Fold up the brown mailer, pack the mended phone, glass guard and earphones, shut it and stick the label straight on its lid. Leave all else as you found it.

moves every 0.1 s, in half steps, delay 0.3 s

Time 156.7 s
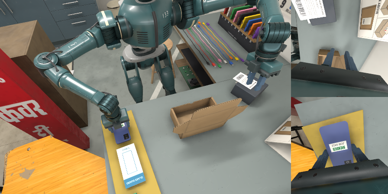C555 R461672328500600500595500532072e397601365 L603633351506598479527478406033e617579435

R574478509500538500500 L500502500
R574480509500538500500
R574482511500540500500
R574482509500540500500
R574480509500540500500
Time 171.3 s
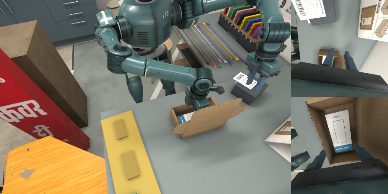C555 R540658339499600496534497406090e465589354 L603633351506598479527478406033e617579435

R398494476486464510500
R411496458486464510500
R425500439486466508500e438494505
R440504421486466510500
R450506409486464510503
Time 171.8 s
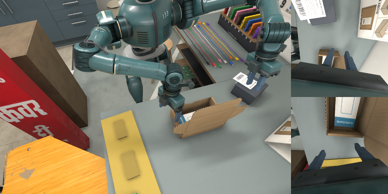C555 R513655333495598482563489423093e441585352 L603633351506598479527478406033e617579435

R454508405486464508500
R454508403484464508500
R454508403484466508500
R454508403484466508500
R454506403484464508500
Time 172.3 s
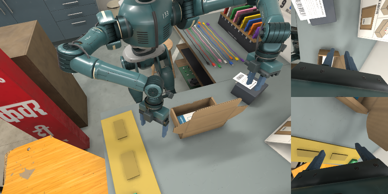C555 R498656311496595468585486449096e430587353 L603633351506598479527478406033e617579435

R456506405484464508503
R456506405484466508500e488516500
R456506405484466508500
R456506405484464508500
R458508405484464508500
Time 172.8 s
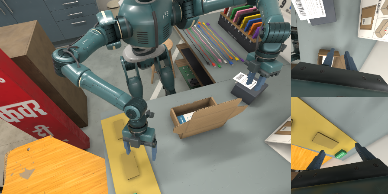C555 R486658285502589454597488481099e425592353 L603633351506598479527478406033e617579435

R464516411484464508500
R474528421486466508500
R489544442486468506500
R505554464488474506500
R508538484492486502500
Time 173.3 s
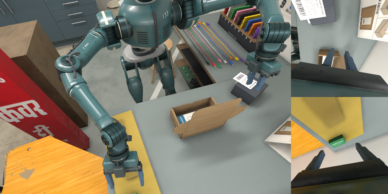C555 R475661260512582444599496515099e427602351 L603633351506598479527478406033e617579435

hold
hold
R500500500500500500500
hold
hold
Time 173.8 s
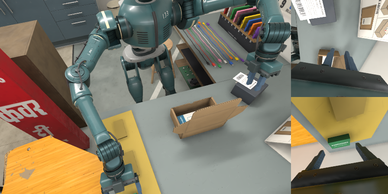C555 R474669254518579441596500530099e429608350 L603633351506598479527478406033e617579435

hold
hold
R506520488500502500500
R511540474500504500500
R510546476
R506534484
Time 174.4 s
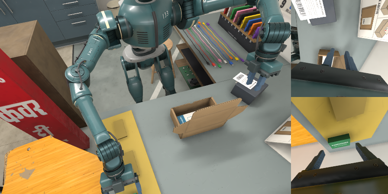C555 R474669253518579441596500529099e431609350 L603633351506598479527478406033e617579435

R502518494
R500506498
hold
R500500500500502500497
R500500500
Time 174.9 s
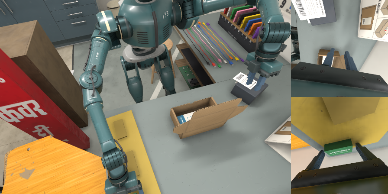C555 R476678249517579441596500528099e440616349 L603633351506598479527478406033e617579435

hold
R500500500500500500497
R500500500
R500500500500500500497
hold
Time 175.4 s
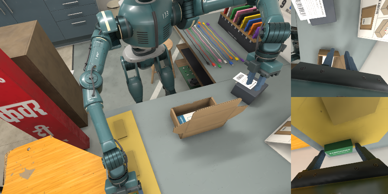C555 R476678249517579441596500527093e440616349 L603633351506598479527478406033e617579435

R500500500500500500497
hold
R500500500500500500497
hold
R500500500500498500497
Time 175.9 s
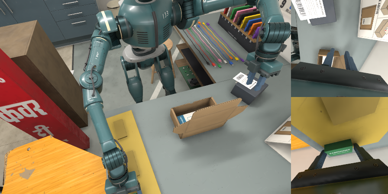C555 R476678249517579441596500527087e440616349 L603633351506598479527478406033e617579435

hold
R500500500500500500497
hold
R500500500500500500497
hold
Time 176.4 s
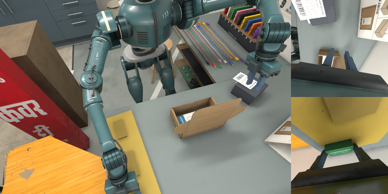C555 R476678249517579441596500528078e440616349 L603633351506598479527478406033e617579435

R500500500500500500497
hold
R500500500500500500497
hold
R500502500500500500497
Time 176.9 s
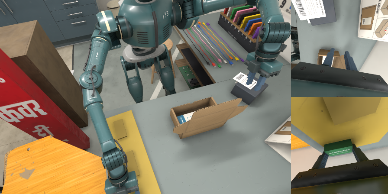C555 R476678249517579441596500528072e440616349 L603633351506598479527478406033e617579435

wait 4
R502464518
R503432540
R513428566
R530454587
R540472595e456442515
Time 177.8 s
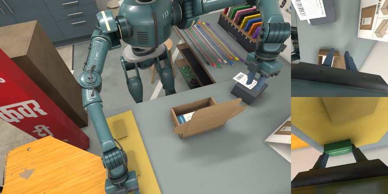C555 R477673251517579441596500528069e432609350 L603633351506598479527478406033e617579435

R544478599e466454515
R544480601e474464513
R544480601
R546480597
R546482597
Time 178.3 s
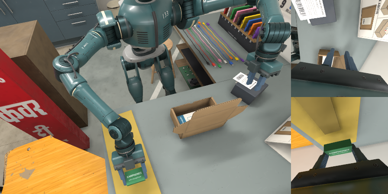C555 R485663275517579441596500528069e420596354 L603633351506598479527478406033e617579435

R546482599
R546480599
R546480599
R546482599
R548482599e542474495
